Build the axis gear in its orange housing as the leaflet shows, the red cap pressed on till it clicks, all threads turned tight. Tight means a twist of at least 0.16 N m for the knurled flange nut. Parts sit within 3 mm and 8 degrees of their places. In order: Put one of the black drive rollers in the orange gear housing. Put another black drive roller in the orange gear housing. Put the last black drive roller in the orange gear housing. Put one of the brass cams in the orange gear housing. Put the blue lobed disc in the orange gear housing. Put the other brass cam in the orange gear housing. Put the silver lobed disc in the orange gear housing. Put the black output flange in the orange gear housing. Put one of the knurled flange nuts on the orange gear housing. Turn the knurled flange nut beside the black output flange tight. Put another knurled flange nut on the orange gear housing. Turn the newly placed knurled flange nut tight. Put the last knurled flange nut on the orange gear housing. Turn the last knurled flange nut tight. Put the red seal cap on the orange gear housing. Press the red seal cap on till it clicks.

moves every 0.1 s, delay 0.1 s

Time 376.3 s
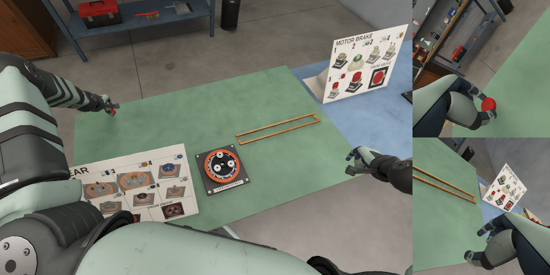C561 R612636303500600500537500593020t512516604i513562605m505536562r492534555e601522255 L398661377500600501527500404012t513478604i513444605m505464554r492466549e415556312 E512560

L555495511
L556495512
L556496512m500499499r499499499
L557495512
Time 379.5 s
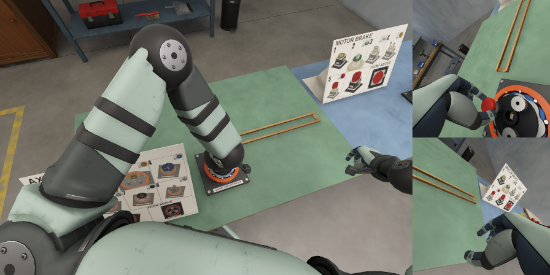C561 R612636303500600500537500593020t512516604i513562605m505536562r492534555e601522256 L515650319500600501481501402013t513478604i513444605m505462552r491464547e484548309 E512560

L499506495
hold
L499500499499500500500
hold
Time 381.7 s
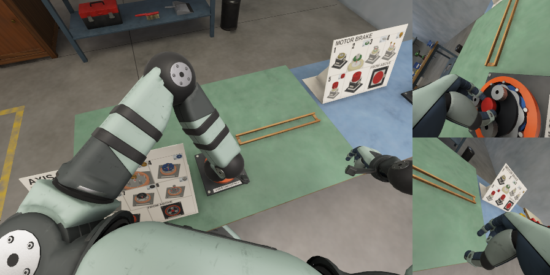C561 R612637303500600500537500593020t512516604i513562605m505536562r492534555e601522255 L515659317500600500480500402013t513478604i513443605m505462552r491464547e483558312 E512560

Lt501495499i500506499
Lt500498500i500502500
Lt500501500i500499500
hold
Lt500501500
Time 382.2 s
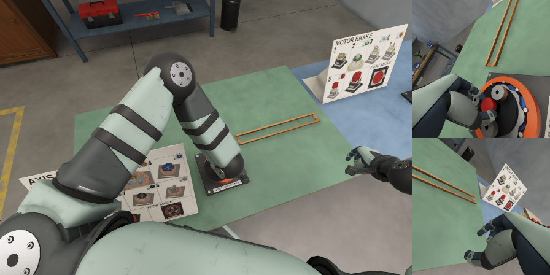C561 R612637303500600500537500593020t512516604i513562605m505536562r492534555e601522255 L515659317500600500480500402014t513479604i513442605m505462552r491464547e483557312 E512560

Lt500501500i501499500
Lt499502500
Li500498500
Lt500503500i500499500
L498496499t499503500
L498492499
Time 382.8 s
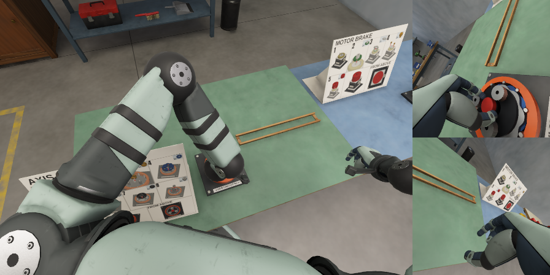C561 R612637303500600500537500593020t512516604i513562605m505536562r492534555e600522255 L515659317500600500480500402017t514480604i513440605m505462552r491464547e483557312 E512560

L499490499t499503500
L499491499
L499494500t499501500m500501501r500500501
Lt499500500i499499500m500501505r500501504
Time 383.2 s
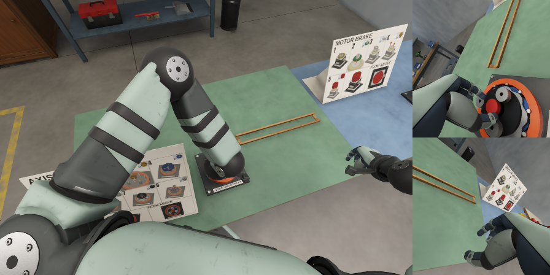C561 R612636303500600500537500593020t512516604i513562605m505536562r492534555e601522256 L515656317500600500480500402019t513483604i514440605m505462553r491464547e483554312 E512560

Lm500502506r501502505
Lm500501506r501502506
Lt500499501i500502500m500500506r500501506
Lt500496501i500505500r500500504
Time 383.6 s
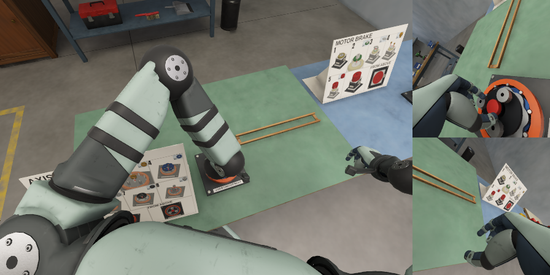C561 R612637303500600500537500593020t512516604i513562605m505536562r492534555e601522255 L515655317500600500480500402019t512483604i513439605m505464560r492467554e482554312 E512560

hold
Lt500494500i500505500m500500501
Lt500494500i500505500
Lt500494500i500505500
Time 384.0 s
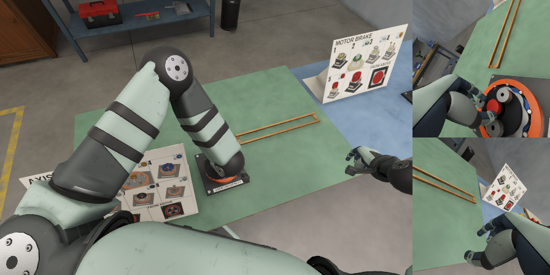C561 R612637303500600500537500593020t512516604i513562605m505536562r492534555e601522255 L515656317500600500480500402010t513477605i513445605m505463562r492466556e482554312 E512560

Lt500495500i500505500
Lt500494500i500506500
Lt500494500i501506500
Lt500494500i501506500
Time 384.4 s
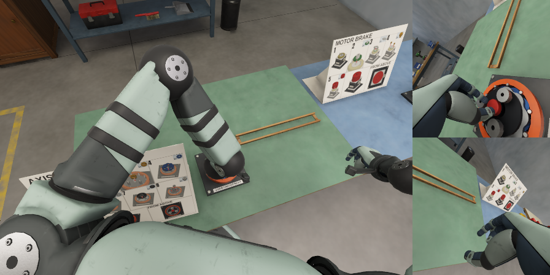C561 R612637303500600500537500593020t512516604i513562605m505536562r492534555e601522255 L515656317500600500480500402000t513471605i513452606m505463562r492466556e482554312 E512560

Lt500494500i501506500
Lt500495499
Lt500494498i501506498r500500499
L499501499t501489496i502511496m500500498r500500498
